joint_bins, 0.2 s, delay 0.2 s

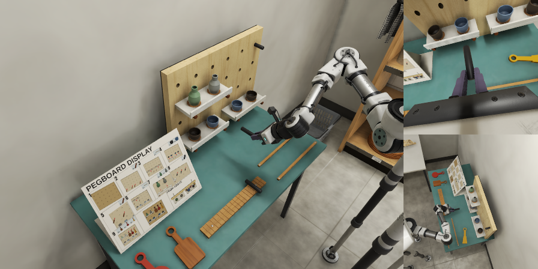R joints 56 103 -103 141 44 -84 -70, 689 16 947, 68 -21 -71, -29 -96 0, 17. Torso joints 665. Base. Camera 481 894 1801, 34 -63 -70, -88 -48 1

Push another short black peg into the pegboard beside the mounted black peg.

152 133 144 120 144 145 100 0 128 128 128 128
